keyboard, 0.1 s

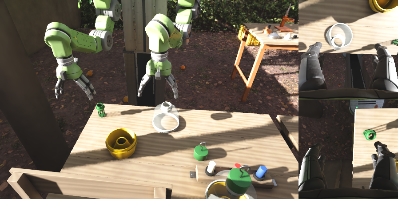R -321 461 652, 0 100 0, 100 0 -10, 126, tips 18 -74 147, 18 74 147, -18 74 147, -18 -74 147. L 34 430 620, 0 100 0, -100 0 10, 126, tips 18 74 147, 18 -74 147, -18 -74 147, -18 74 147. Base. Camera 1447, 0 60 80, 100 1 0

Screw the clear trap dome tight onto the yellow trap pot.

-
